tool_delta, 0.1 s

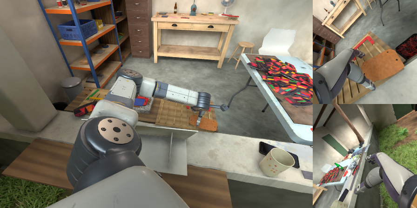R 540 336 -156, 30 30 91, 95 1 -32, 96, tips 15 -12 123, 21 106 124, 4 106 125, -13 107 122, -28 104 102. L 243 591 560, 0 100 0, -29 0 -96, 96, tips 15 12 123, 24 -105 124, 6 -106 125, -10 -41 66, -21 -39 59. Base. Head 62 41. Camera 648, 0 66 75, 100 0 0

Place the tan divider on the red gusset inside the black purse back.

R500500500 L506501501500500500500t500500500i500500500m500500500r500500500l501500500 B500500500
